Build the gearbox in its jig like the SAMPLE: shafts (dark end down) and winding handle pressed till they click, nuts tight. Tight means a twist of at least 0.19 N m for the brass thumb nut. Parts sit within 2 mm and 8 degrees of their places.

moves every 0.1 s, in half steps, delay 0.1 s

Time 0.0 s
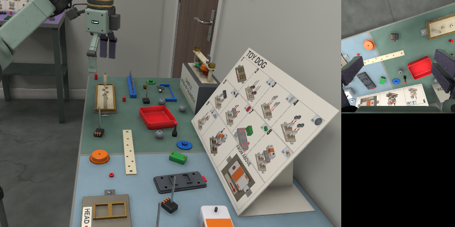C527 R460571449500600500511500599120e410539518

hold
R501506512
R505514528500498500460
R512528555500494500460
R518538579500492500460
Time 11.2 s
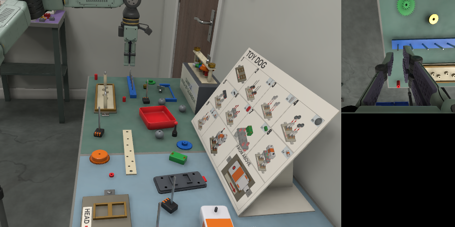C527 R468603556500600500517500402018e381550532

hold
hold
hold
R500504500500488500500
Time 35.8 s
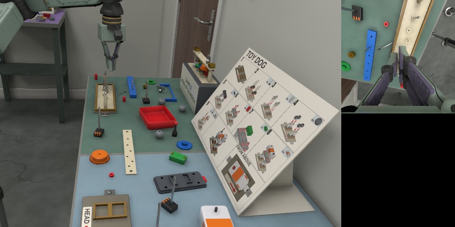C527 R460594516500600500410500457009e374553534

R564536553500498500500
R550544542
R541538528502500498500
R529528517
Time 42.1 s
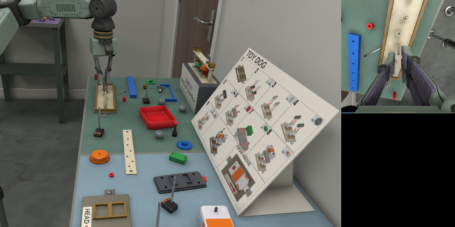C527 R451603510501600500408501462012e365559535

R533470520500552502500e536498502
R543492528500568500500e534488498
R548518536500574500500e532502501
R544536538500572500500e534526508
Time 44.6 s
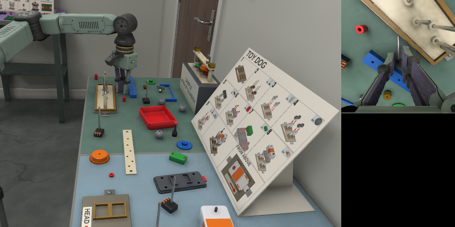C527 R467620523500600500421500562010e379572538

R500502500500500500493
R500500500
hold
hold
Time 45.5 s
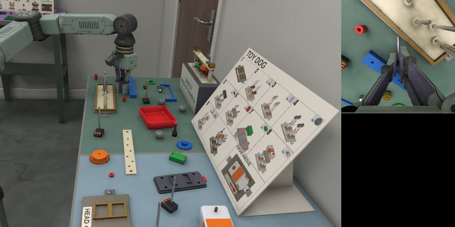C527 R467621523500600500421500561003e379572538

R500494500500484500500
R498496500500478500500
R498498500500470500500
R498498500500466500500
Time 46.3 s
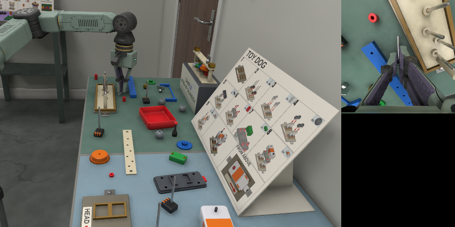C527 R466619523500600500403500523003e378569538

R498502500500462500500
R498502500500466498500
R498502500500468498500
R498502500500474500500
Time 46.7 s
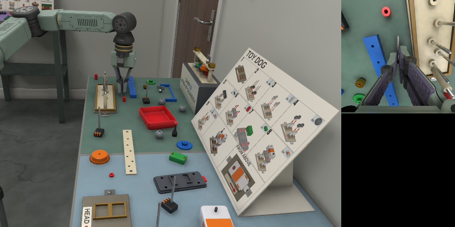C527 R466619523501600500400501495003e377568538

R500506500500482502500
R500508500500488500500
hold
R500500500500498500510
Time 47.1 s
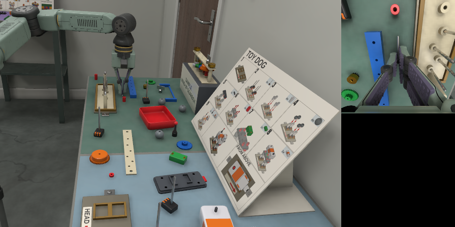C527 R466620523500600500401500483003e377568537

R500500500500500500506
hold
hold
hold
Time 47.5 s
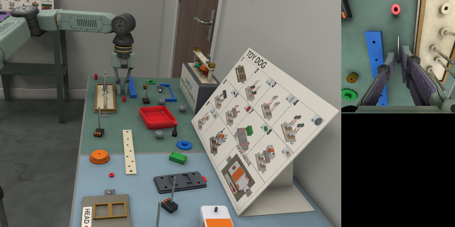C527 R466620523500600500402500482012e376568538

R500498500
R500494498
R502488490
R503488480
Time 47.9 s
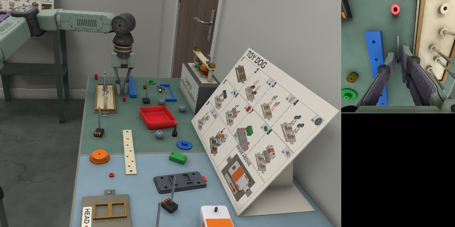C527 R466620523500600500402500482012e376568537

R505490474
R505494476
R503498482
R503500488
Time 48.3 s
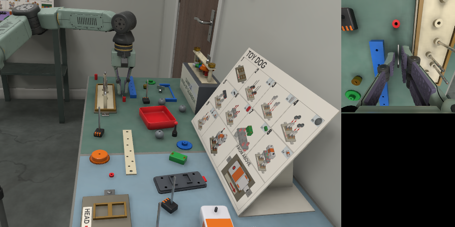C527 R467618518500600500402500482012e379566537

hold
R500500498
hold
hold
R500504500
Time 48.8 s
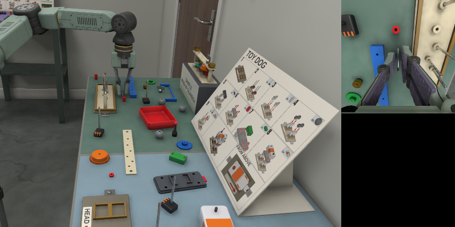C527 R467618517500600500402500482012e379566537

R500508502
R500514502
R500516502
R500510500
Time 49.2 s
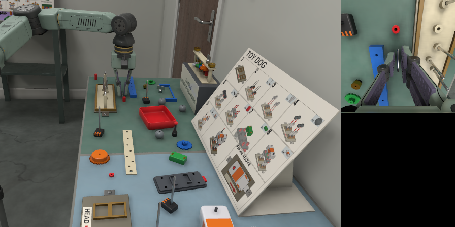C527 R467620517500600500402500482012e379567537

hold
R500502500500500500488
hold
hold
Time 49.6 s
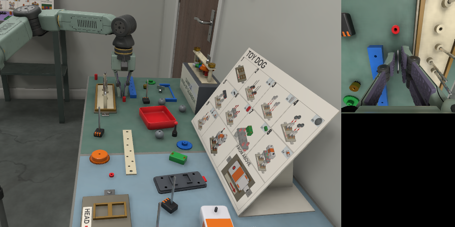C527 R467620517500600500402500482006e379567537

hold
hold
hold
hold
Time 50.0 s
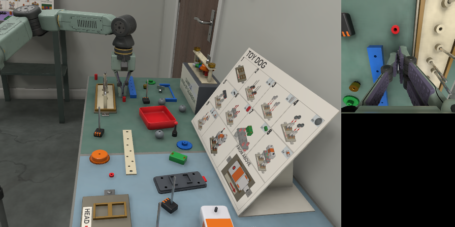C527 R467620517501600500402501482000e379567537

hold
R500506500
hold
hold
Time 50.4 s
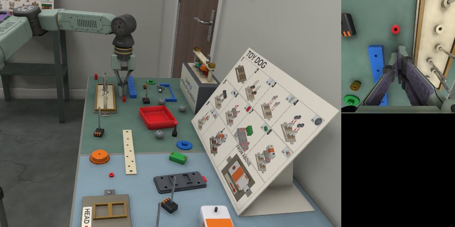C527 R467620517501600500402501482000e379567537

hold
R500500500
R500494500500500502510
R500492500500500500506
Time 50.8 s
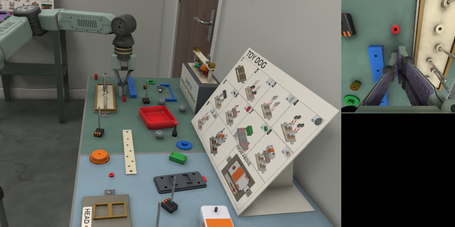C527 R467620517500600500402500482000e379567537

hold
hold
hold
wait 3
R500506500
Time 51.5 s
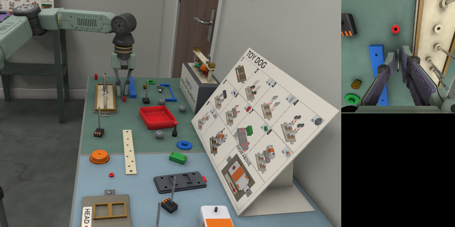C527 R467619517500600500402500482012e379567537

R500512500
R500510500
R500506500
hold
hold
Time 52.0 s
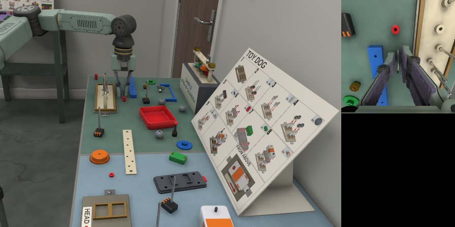C527 R467620517500600500402500482012e379567537

hold
R500504500500500502488
hold
hold
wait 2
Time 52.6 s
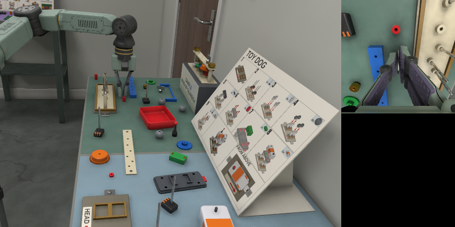C527 R467621517500600500402500482004e379567537

hold
hold
hold
hold
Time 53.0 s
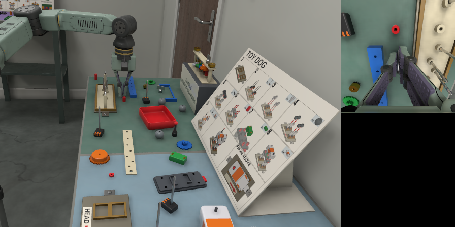C527 R467621517500600500402500482003e379567537

hold
R500480500
R500452500
R500422500
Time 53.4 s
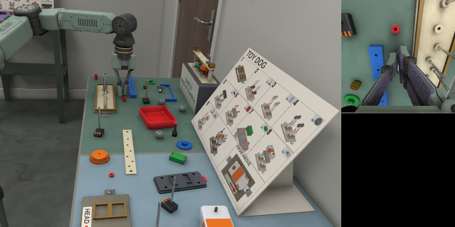C527 R467618517500600500402500482003e379567537

R500408498
R500412500
R500426500
R500446500
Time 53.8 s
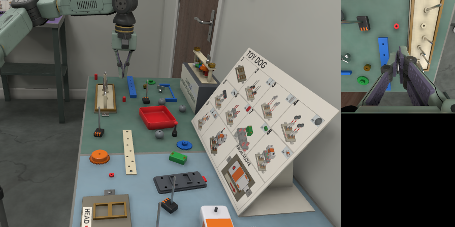C527 R467599517500600500402500482003e380558535

R500468500500500500500
R500484500
R500496500
hold
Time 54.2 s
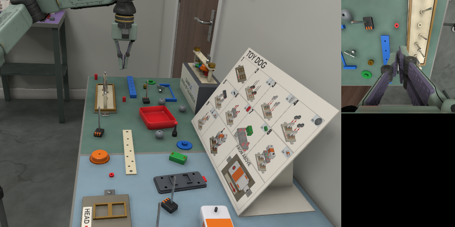C527 R467593517500600500402500482003e381554534

hold
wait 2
B498497503
B494491507
B489484512
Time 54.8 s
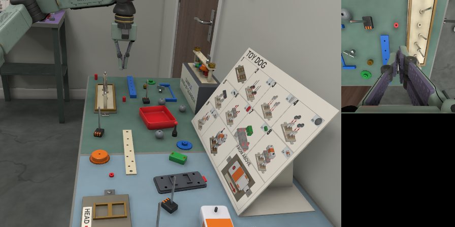C527 R465593517500600500402500481003e379554533

B484477517
B481472521
B479467524
B476463527
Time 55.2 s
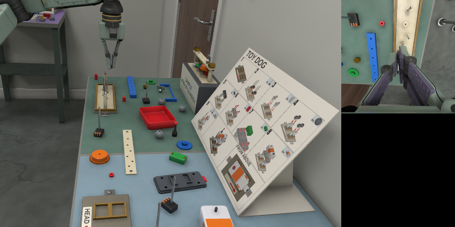C527 R454593515500600500403500476003e369554528

B474461529
B473460531
B474459531
B474459531
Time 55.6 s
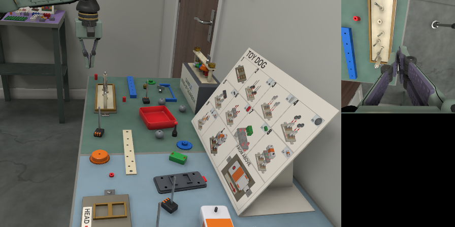C527 R433593511500600500406500467003e345554513

B474461530
B476464527
B479468524
B482473521
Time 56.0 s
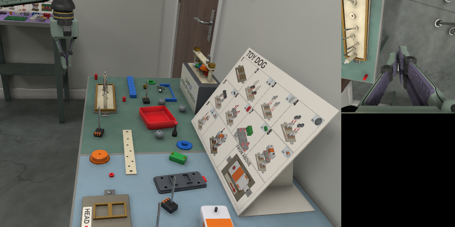C527 R417593506500600500409500460003e332554503

B486479517
B490485512
B494490507
hold
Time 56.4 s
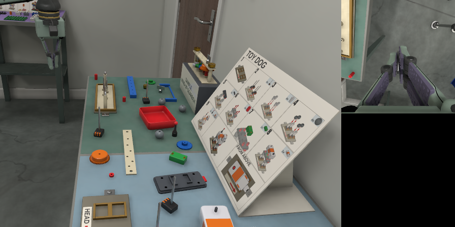C527 R408593502500600500411500455003e321554494

hold
hold
hold
hold
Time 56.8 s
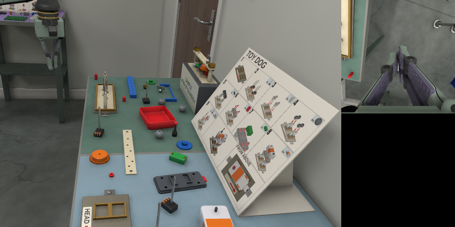C527 R408593502500600500411500455003e321554494

hold
R512496503498494490500
R524490503495486478500
R538486506490476461500
R550486506484468449500
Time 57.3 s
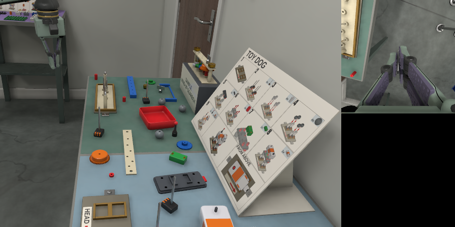C527 R412592503511599498415508449003e318558494

R558492507479466441500
R560498505475464437500
R558506501469464437500
R556512499465468438500
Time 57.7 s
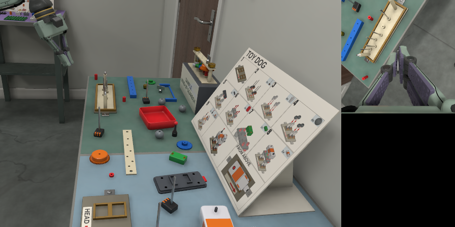C527 R424590504553584491440530426003e308576495

R556518497461472438500
R556524495459476440500
R556528493457480440500
R556530491456484444500
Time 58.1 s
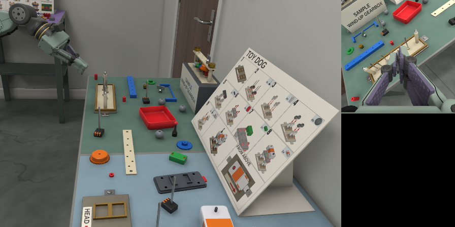C527 R435594503583554485467526409003e304598493

R552532492460488448500
R548530492466492454500
R540528494472496465500
R530524493479498473500
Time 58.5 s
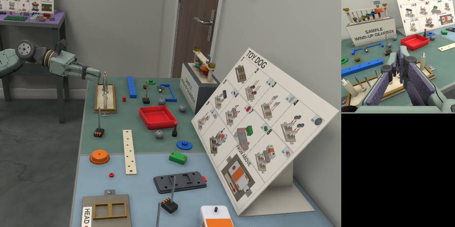C527 R447601501598511483483505402003e311634481

R516522497489500485500
R506522498
R500512500500500500500
hold
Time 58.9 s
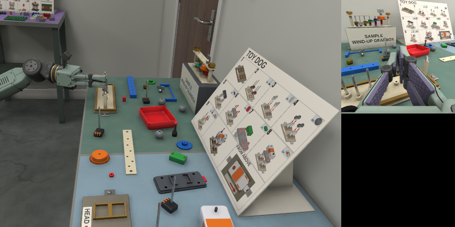C527 R451606501599500483483500401003e314641476

hold
hold
R500506502
R502512504
R502516504
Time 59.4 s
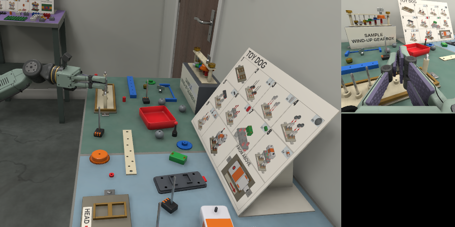C527 R450606501599500483483500401003e314641476

R500514504
R500512502
R500510502
R500508500
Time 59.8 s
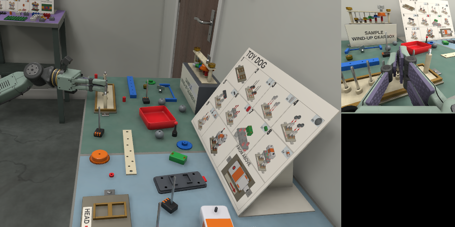C527 R451610502599500483483500401003e315643475

R500508500
R500508500
R500508500
R500506500
